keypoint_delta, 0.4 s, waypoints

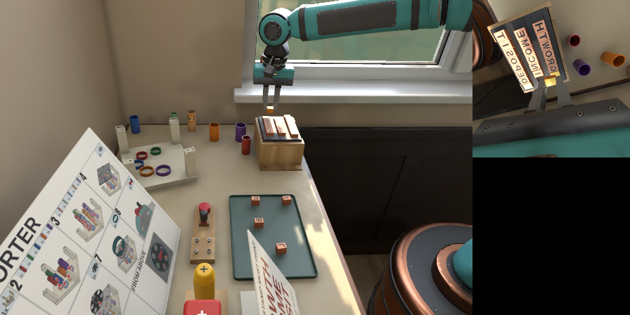R 114 434 921, 0 100 0, -100 0 2, 19. Camera 572, 2 56 83, 100 -3 0

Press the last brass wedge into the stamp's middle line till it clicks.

R524512506482499503519500499
